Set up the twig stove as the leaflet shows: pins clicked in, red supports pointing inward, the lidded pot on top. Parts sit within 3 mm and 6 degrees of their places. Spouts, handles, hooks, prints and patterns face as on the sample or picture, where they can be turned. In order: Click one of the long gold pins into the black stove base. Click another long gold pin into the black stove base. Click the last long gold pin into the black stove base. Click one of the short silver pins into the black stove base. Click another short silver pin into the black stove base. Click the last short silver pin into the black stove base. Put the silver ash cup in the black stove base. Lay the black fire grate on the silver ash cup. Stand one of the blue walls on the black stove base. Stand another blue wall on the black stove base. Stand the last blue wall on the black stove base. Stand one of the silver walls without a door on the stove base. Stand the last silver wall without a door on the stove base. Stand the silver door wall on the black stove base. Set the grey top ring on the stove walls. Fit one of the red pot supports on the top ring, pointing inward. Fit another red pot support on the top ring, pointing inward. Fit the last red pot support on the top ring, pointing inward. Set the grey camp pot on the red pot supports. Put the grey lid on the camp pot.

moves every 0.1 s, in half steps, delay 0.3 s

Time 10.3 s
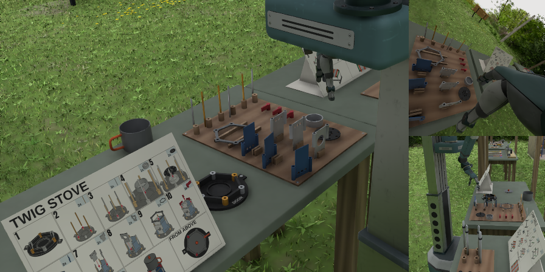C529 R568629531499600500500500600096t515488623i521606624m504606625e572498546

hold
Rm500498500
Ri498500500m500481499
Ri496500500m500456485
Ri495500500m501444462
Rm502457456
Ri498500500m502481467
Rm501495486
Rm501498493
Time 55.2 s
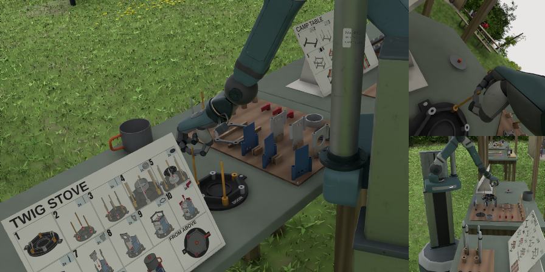C529 R479657508488599505410488542000t518537606i519552607m507545564e557535476

R502514502
hold
R502510500
R502508500
R502504500
R502500500
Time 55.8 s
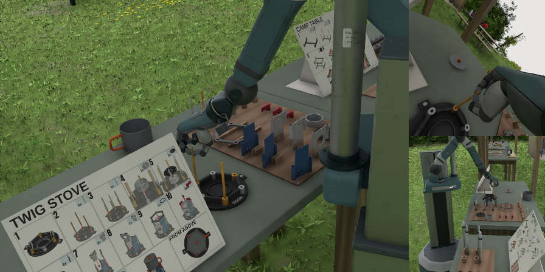C529 R479657508489599504410488542000t518537606i519552607m507545563e557535477

R502498500
R502496500
R500496500500500500500
hold
hold
R500498500t501509495i502491494
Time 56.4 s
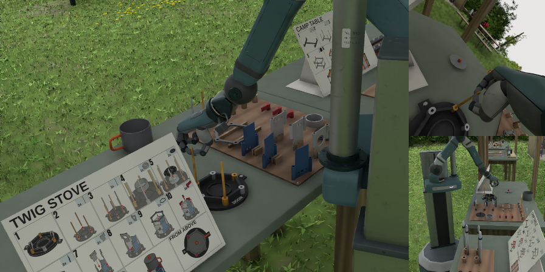C529 R480657508489599504410489542000t518537607i519553608m507545563e558535476

R500500500t500500499i500499500
Rt500498500i500502500
Rt500495501i499504500
Rt500493501i499509499m500500502
Ri499509499m500500506
Rt500499499i499505500m500498507
Rt500502499m500499507
Rm499500505
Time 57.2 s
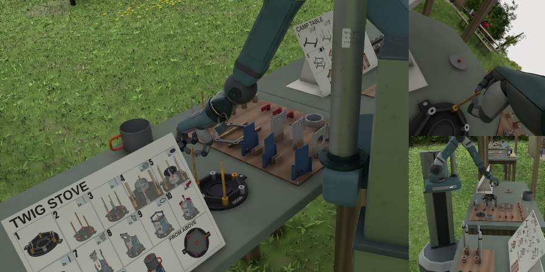C529 R479657508489599504410488542005t518531607i518559608m507545564e557535476

R502494500m499500504
R502484500
R500466500
R501452506500502500500
R505450536500506500500
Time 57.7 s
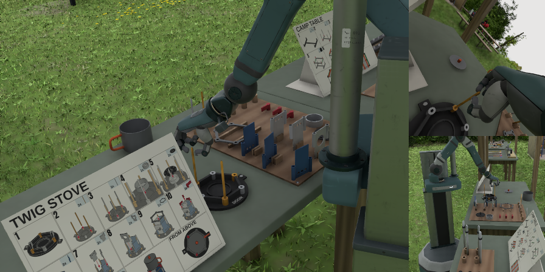C529 R480656508489599504410488542006t518532606i518562608m506543573e558534476

R506460568500512500500
R508478590500516498500
R511492604500518498500
R512502610500520500500
R512506612500518500500
